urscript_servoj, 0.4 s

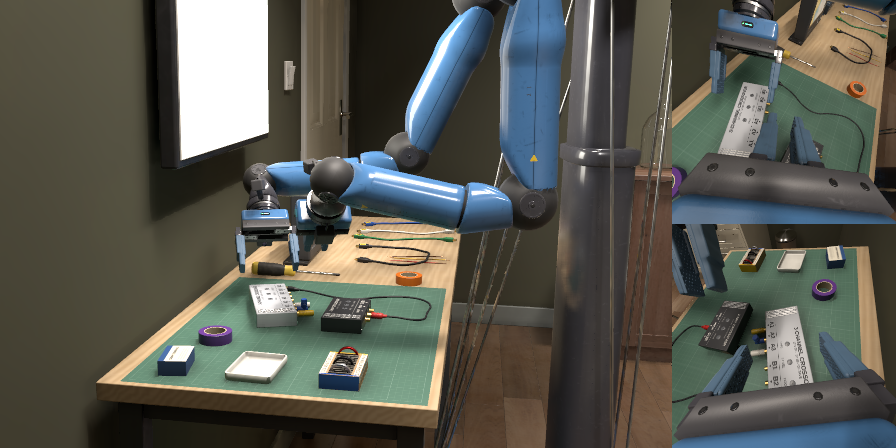R joints -2 17 69 51 -95 81, 504 -30 93, -15 77 -62, 98 20 0, 94. L joints -2 -10 112 49 -88 107, 409 34 151, 15 -75 -64, -98 -20 0, 21. Torso joints 713. Base. Camera 348 1521 481, 2 -98 -19, -100 -2 1
servoj([-0.0398, 0.3002, 1.2043, 0.8834, -1.6511, 1.4166]) # right
rq_move(0) # right
servoj([-0.0313, -0.1712, 1.9513, 0.8526, -1.5283, 1.8740]) # left
rq_move(197) # left
set_torso([0.713])
set_base([0.000, 0.000, 0.0000])

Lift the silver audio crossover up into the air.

servoj([-0.0347, 0.3030, 1.1964, 0.8853, -1.6525, 1.4103]) # right
servoj([-0.0394, -0.1685, 1.9491, 0.8485, -1.5235, 1.8799]) # left
set_base([-0.001, 0.001, 0.0002])
